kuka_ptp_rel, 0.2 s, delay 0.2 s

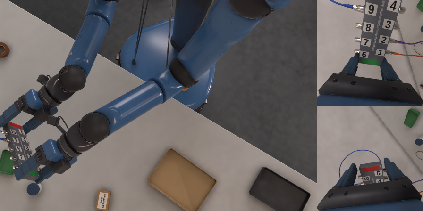R joints -24 9 102 -53 -52 -17, 659 -110 356, 94 -26 -22, -9 43 -90, 78. L joints -15 19 101 2 -43 65, 719 36 419, 93 -28 -23, -9 43 -90, 60. Torso joints 816. Base. Camera 461 270 1326, -11 -9 -99, -62 78 0

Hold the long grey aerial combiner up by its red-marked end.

R: PTP_REL {A1 0.11, A2 0.01, A3 0.03, A4 0.13, A5 0.05, A6 -0.13}
L: GRIP(49.7)
